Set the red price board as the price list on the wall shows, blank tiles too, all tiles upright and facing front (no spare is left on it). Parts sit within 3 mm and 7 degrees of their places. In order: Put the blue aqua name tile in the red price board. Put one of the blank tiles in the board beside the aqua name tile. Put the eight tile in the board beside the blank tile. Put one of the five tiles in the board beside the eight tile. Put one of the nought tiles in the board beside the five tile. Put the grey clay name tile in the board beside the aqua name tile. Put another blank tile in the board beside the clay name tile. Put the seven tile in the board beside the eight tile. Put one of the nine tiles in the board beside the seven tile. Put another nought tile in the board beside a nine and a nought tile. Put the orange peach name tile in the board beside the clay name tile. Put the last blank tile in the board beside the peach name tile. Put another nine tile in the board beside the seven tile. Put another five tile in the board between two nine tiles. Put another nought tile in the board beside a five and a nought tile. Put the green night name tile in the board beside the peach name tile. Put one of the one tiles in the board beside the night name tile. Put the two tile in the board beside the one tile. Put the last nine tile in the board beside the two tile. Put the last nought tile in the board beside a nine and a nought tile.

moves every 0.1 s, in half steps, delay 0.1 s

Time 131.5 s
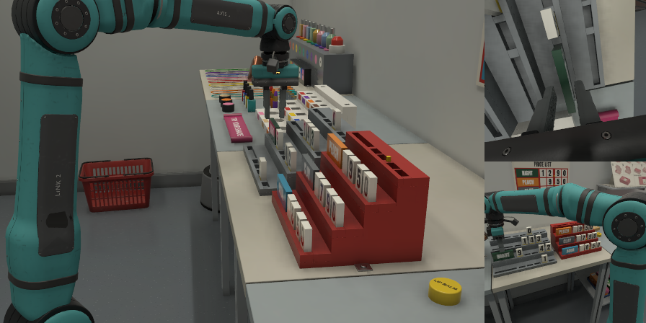C518 R519582588500600500401500489026

hold
R498522499
R498544499
R498552499
R497538497
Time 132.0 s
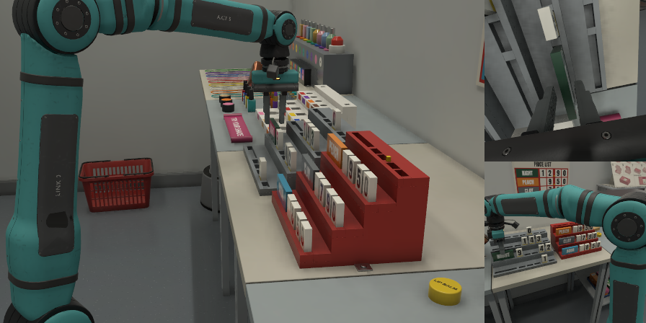C518 R519587588499600500401499489026

R497520497
hold
hold
R497496500500500500474
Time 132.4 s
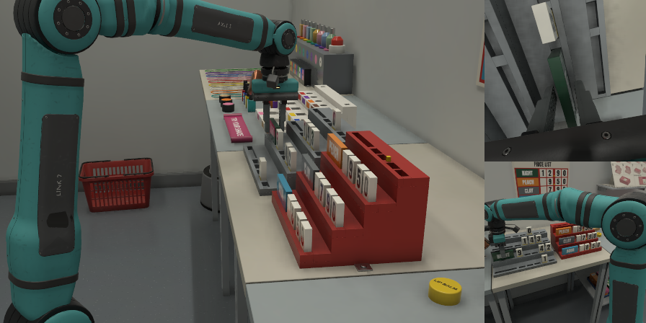C518 R519591588500600500401500489026

hold
hold
hold
R498492499
R498472499
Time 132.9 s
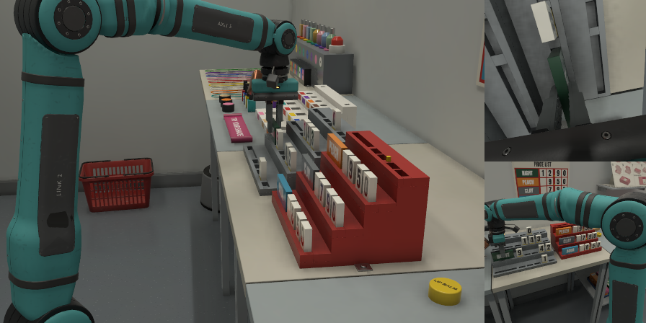C518 R519591589499600500401499489011

R498444499
R498412496
R502394488
R513396462
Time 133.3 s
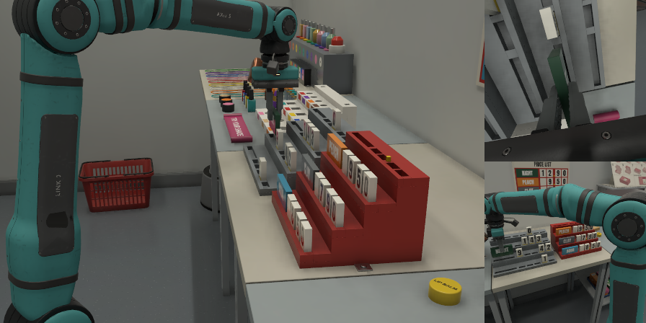C518 R519580588499600500401499489011

R526414431
R538442402
R545464387
R548480381
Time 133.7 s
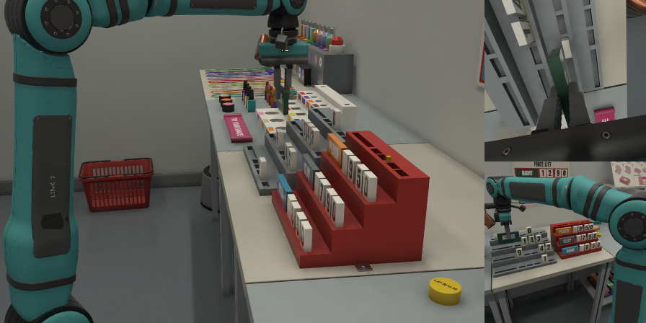C518 R525566576499600500401499489011

R549484380
R549486377
R550486378
R550486378
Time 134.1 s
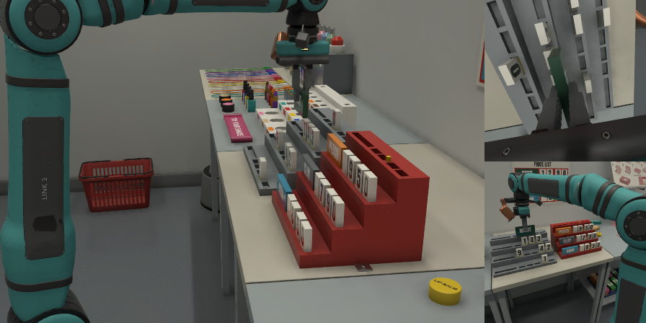C518 R534564555499600501401499489011

R550486378
R550486378
R549486377
R547488379
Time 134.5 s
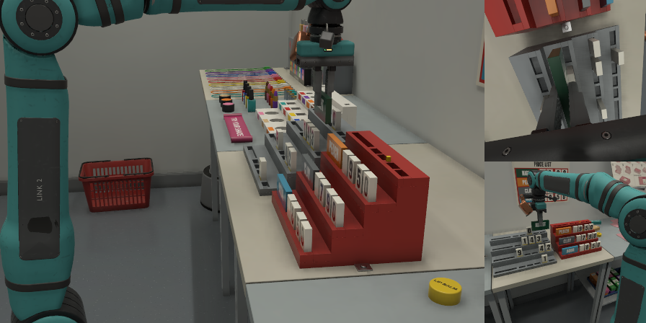C518 R543562534499600501401499489011

R549490380
R548492384498500499500
R543496393
R535502413
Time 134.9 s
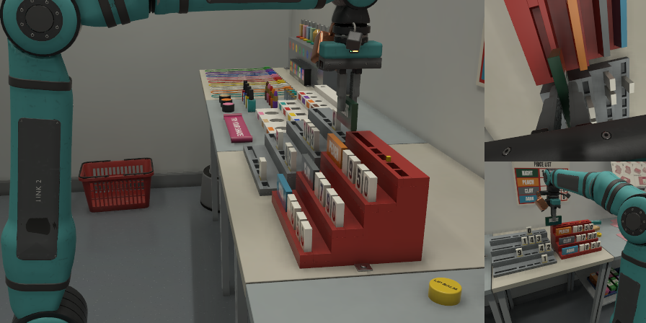C518 R552560513499600501401499489011

R525506435
R513506465
hold
R498500496
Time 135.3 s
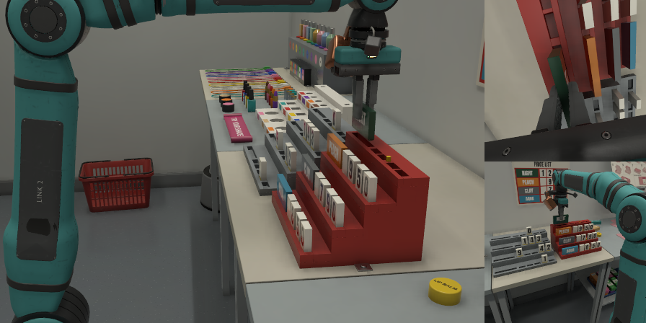C518 R557561502500600500401500489011

R498498499
hold
R498500499
R497510500
R498522499
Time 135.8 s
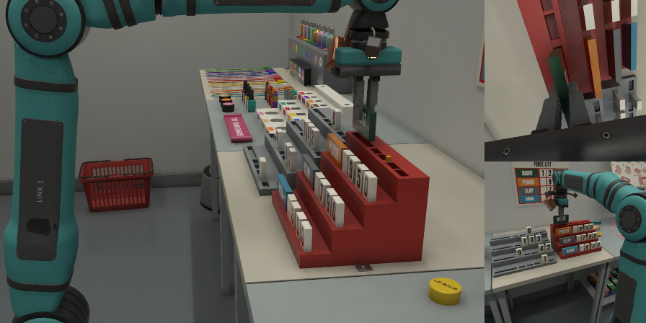C518 R557562502500600500401500489011

R498528499
R498528499
hold
R496506499
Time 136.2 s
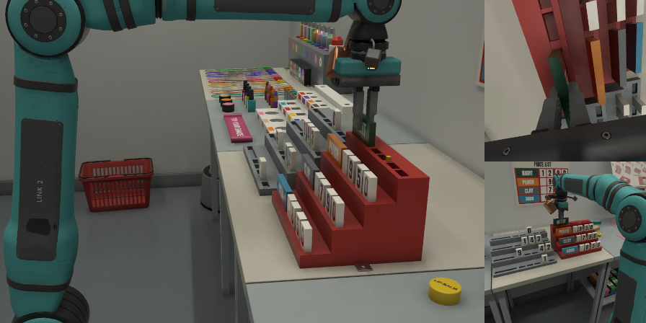C518 R557567502500600500401500489011

hold
hold
R498498499
R498498499500500500515
hold
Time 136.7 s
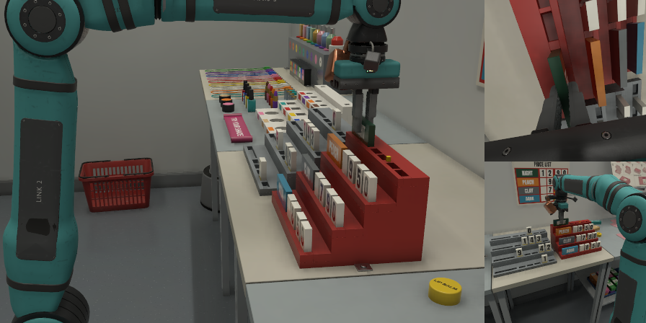C518 R557568502500600500401500489011

hold
hold
R498492499
R498470499
R496446502
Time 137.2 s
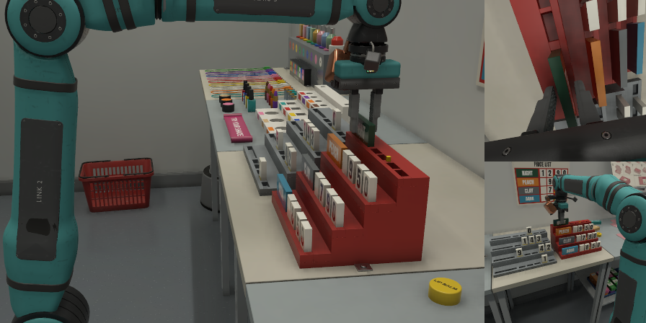C518 R557567502500600500401500489026

R479432514
R458434530
R431470550
R414512561
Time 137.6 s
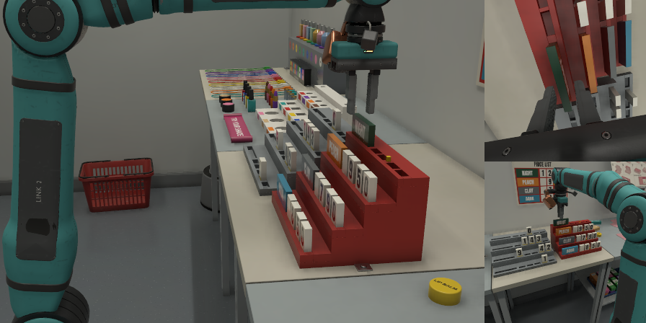C518 R554558505500600500401500489026

R406550568
R406564568
R409568568
R410570566
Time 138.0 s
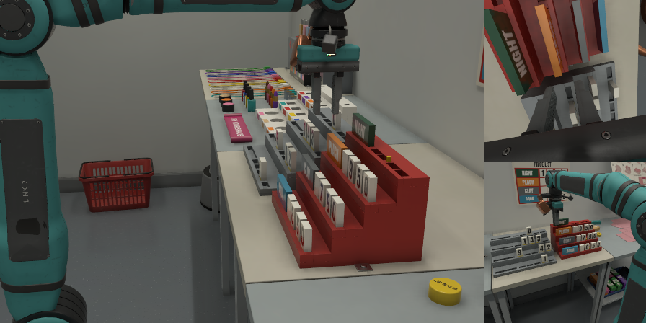C518 R539563516500600499401500489026

R410572566
R411572564
R417570561
R423566556
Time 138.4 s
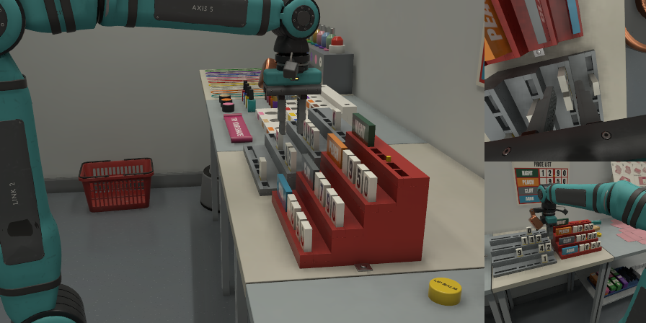C518 R523577528500600499401500489026

R439558543
R455546530
R476528517
R489512507
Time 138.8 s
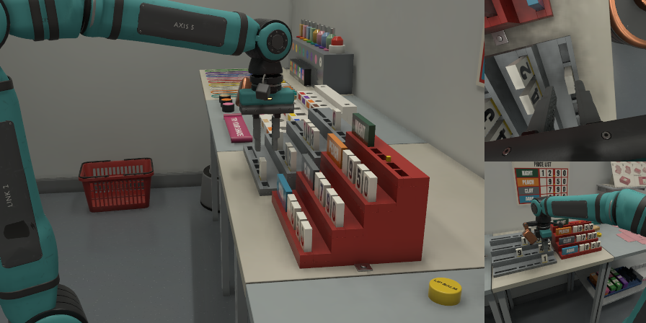C518 R512588536500600499401500489026

hold
hold
hold
R498522499
R498546499
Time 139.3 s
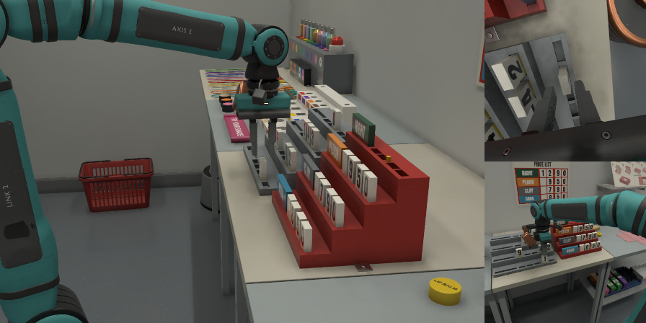C518 R510589537500600500401500489026

R498552499
R498538499
R498518499
hold
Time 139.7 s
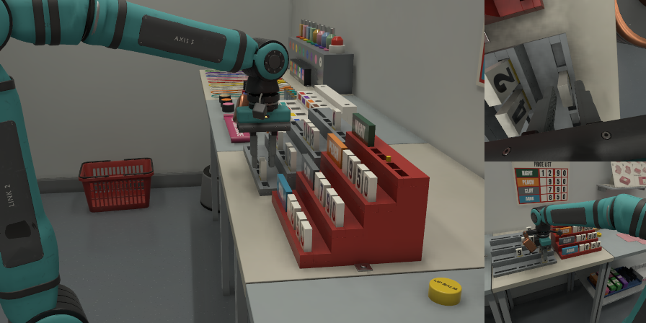C518 R511597537500600500401499489026

hold
R496498499500500500474
hold
hold
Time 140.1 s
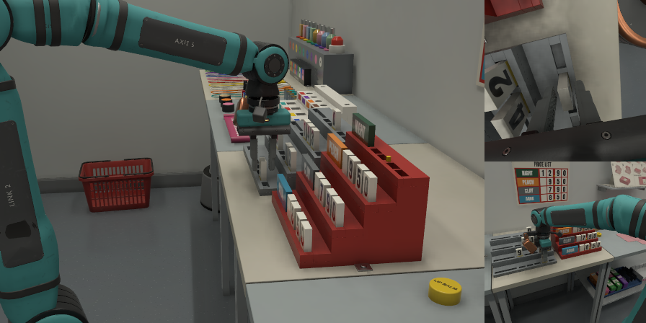C518 R511598537500600500401500489026

hold
R498494499
R498472499
R501448496
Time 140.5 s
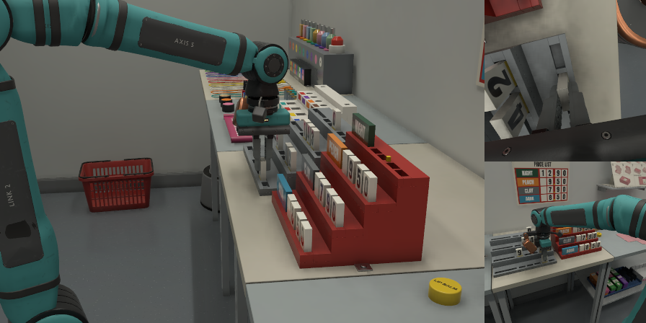C518 R510598537499600500401499489011

R513422484
R527410467
R544408449
R553414435
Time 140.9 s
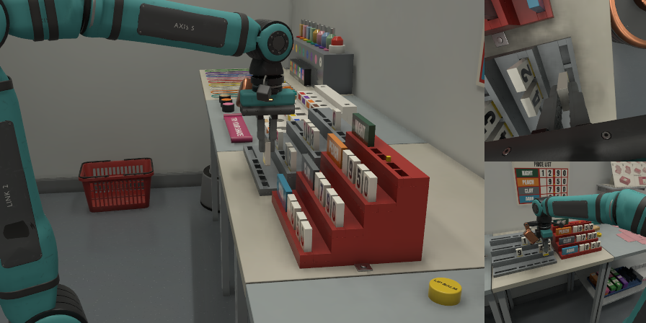C518 R514585534499600500401500489011

R562420427
R565424424
R566428422
R566430419
